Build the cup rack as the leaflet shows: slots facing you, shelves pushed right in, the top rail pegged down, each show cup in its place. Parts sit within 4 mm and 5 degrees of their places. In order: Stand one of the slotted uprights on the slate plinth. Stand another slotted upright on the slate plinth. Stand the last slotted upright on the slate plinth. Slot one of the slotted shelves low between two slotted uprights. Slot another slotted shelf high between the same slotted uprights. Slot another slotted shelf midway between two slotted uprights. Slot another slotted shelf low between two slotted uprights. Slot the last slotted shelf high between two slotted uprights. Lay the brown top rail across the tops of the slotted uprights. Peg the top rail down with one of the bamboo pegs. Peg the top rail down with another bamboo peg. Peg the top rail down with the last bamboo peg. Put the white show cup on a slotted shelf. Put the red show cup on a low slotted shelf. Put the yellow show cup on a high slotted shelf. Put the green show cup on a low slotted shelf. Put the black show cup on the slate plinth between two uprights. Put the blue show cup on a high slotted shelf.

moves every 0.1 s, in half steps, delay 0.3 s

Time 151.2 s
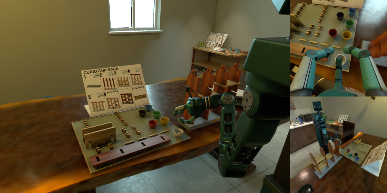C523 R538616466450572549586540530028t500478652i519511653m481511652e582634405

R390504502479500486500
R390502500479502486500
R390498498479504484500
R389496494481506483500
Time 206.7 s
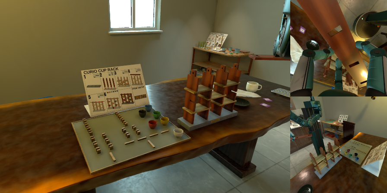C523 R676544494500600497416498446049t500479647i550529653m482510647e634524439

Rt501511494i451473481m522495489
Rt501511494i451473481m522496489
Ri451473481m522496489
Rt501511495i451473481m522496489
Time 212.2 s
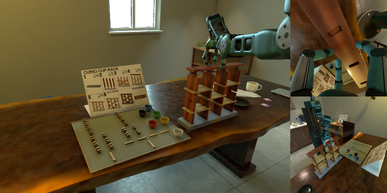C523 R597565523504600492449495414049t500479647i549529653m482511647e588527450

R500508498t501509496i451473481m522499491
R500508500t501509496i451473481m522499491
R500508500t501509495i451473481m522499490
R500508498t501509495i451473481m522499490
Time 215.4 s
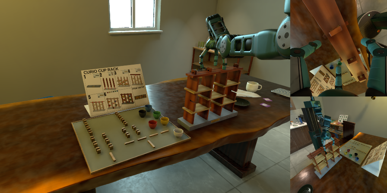C523 R597562523505600493449496414112t500440653i563536653m447530652e588525450

Ri496498500
Ri496497500
Ri496497500
Rt500498500i498499500m499501500
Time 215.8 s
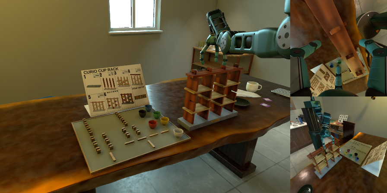C523 R597559523505600493449496414109t500440653i558534652m448530652e588524450

Rt500492501i505503501m493504501
Rt500487501i512507501m486508501
Rt500483500i516509500m482510500
Rt500484499i513508499m486508499
hold
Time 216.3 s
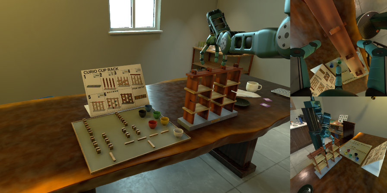C523 R597560523505600493449496414114t500435653i557533653m444532653e588524450

Rt500494499
Rt500498500
hold
Rt500502500i499499500m501500500
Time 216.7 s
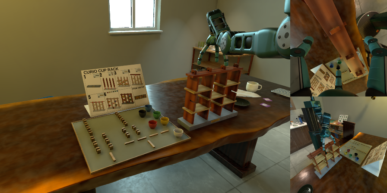C523 R597560523505600493449496414148t500417653i573542652m428542652e588524450

R502486494t500509500i494497500m506497500
R507466483502500502500t500512500i489494500m510494500
R514462473t500511500i490494500m510494500
R520470466t500508500i490494500m510494500
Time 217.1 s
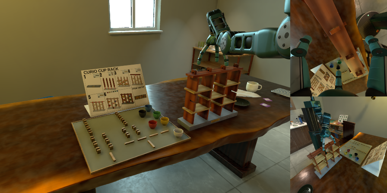C523 R597559523505600492449496414148t500417653i572542652m428541652e588524450

R516484473498500498500t500505500i490494500m510494500
R507494487t500505500i490494500m510494500
Rt500505500i490494500m510494500
Rt500507500i490494500m510494500
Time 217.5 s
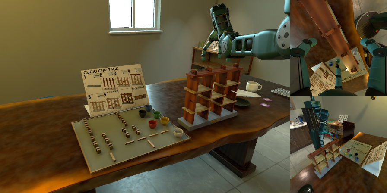C523 R600552517504600494449497414122t500430653i560535653m441534653e590529449

Rt500508500i490494500m510494500
Rt500509500i490494500m510494500 B501500502
Rt500509499i490494496m510494495 B503500508
R500500500t500509500i490494492m510494491 B506500518
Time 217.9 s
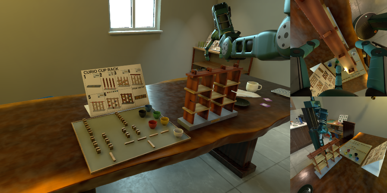C523 R600552517505600493449497414098t500437653i548528652m453527653e590529449

Rt500508500i490494488m510494487 B510500530
R494500500t500510498i489494487m510494488 B513501541
R492500501t500512492i490494491m510494492 B516501550
Rt500512489i491495495m509495496 B520501558
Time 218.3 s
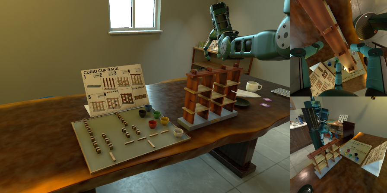C523 R594552517505600493452497412071t500448653i535520647m466520646e584529450

Rt500512487i492495499m508495499 B522501565
R496500500t500512491i490494500m509495500 B524502572
Rt500509494i496498500m504498500 B526502576
Rt500507498i495497500m505497500 B527502578
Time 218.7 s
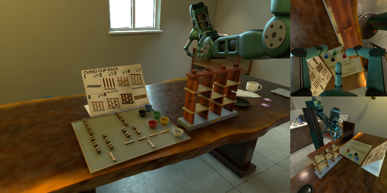C523 R562552518506600494466497406043t500463644i523513636m477513637e561529450

Rt500505500 B527502579
Rt500505500 B527502580
Rt500507500 B526502578
B525502575
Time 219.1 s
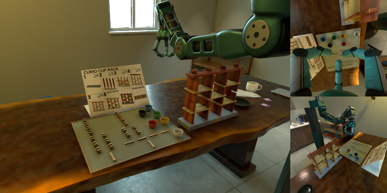C523 R516552511508600496489497401026t500474636i516509637m484509637e530529444

Rt500505500 B524502569
Rt500501499i497499498m503499498 B522502563
R502500500t500502500i501500500m499500500 B519501556
Rt500501500 B516501548
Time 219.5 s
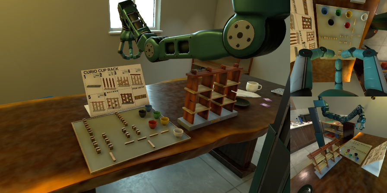C523 R473552493509600498512497401018t500481637i514508637m486508637e503529432

Ri501501501m499501501 B513501539
R506498502 B510501529
B506501518
hold
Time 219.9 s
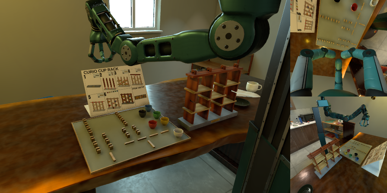C523 R446552475509600499528497404017t500483636i514508636m486508636e487529420

R504500504
hold
hold
R498500498
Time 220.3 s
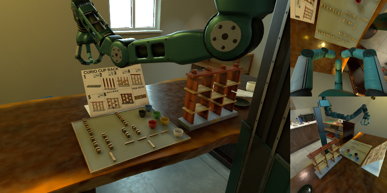C523 R439552469509600500532497405017t500483637i515508637m485508637e484529418

hold
hold
hold
hold
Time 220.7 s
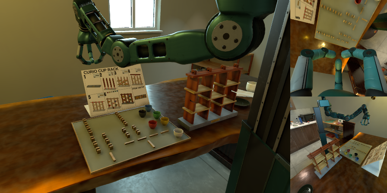C523 R440552470509600499532497405017t500483637i515508637m485508637e484529418

R508524497500504500500 B500500500
R514552493500506500500
R521580488500510500500
R527594486500512502500
